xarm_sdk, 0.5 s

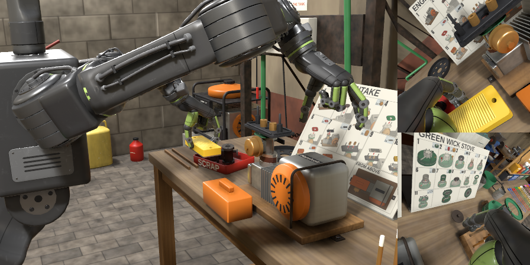R 562 -244 262, 0 0 -100, 60 -80 0, 96, tips 15 -9 124, 23 102 125, 6 103 125, -10 41 66, -21 39 60. L 442 150 131, 0 0 -100, -100 -3 0, 49, tips 15 -14 124, 24 -78 126, 7 -78 125, -10 -43 56, -22 -42 51. Base. Camera 6 -954 474, 35 90 -26, 93 -37 -4
right.set_servo_cartesian([562.4, -244.4, 262.1, -179.9, -0.1, 36.7])
right.set_gripper_position(850)
right.move_thumb(14.9, -8.9, 123.6)
right.move_index(23.4, 102.5, 125.3)
right.move_middle(6.1, 102.6, 125.2)
right.move_ring(-9.9, 40.5, 65.8)
right.move_little(-21.4, 39.3, 59.6)
left.set_servo_cartesian([442.2, 149.9, 130.5, -179.9, 0.2, -88.4])
left.set_gripper_position(433)
left.move_thumb(15.0, -13.8, 124.1)
left.move_index(23.6, -77.6, 125.5)
left.move_middle(6.7, -77.8, 125.0)
left.move_ring(-9.8, -43.2, 55.7)
left.move_little(-22.0, -41.6, 50.9)
base.move(0.0, 0.0, 0.0)

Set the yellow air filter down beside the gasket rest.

right.set_servo_cartesian([562.3, -244.5, 262.1, -179.8, -0.2, 36.7])
right.move_thumb(15.0, -9.0, 123.6)
right.move_index(23.4, 103.2, 125.1)
right.move_middle(6.1, 103.1, 124.9)
right.move_ring(-10.0, 40.7, 65.2)
right.move_little(-20.9, 39.2, 59.0)
left.set_servo_cartesian([450.6, 143.1, 182.4, -179.9, 0.1, -88.4])
left.set_gripper_position(305)
left.move_thumb(16.1, -30.5, 121.9)
left.move_index(22.9, -68.3, 124.2)
left.move_middle(6.1, -70.3, 123.1)
left.move_ring(-9.9, -43.5, 55.6)
left.move_little(-21.7, -41.6, 50.9)
